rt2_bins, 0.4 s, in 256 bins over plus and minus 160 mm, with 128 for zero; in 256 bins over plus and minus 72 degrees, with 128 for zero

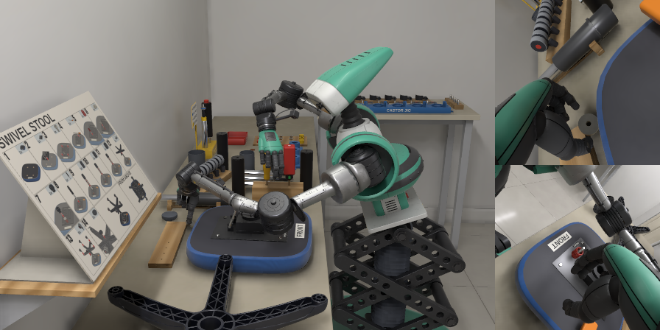R 376 45 196, -1 -2 -100, -26 97 -2, 41, tips 15 19 125, 24 74 125, 6 75 126, -10 40 66, -22 39 60. L 666 67 37, 15 0 -99, -10 99 -1, 31, tips 15 -15 124, 15 -78 125, 6 -43 74, -10 -40 66, -22 -39 60. Base. Camera 292 1680 777, 10 -94 -32, -99 -10 -2

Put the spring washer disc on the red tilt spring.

0 128 128 128 128 128 128 148 128 128 128 128 128 128 128 128 128 128 128 128 128 128 128 126 128 117 131 131 125 173 128 128 128 128 128 128 128 128 128 128 128 128 128 128 128 128 128 128
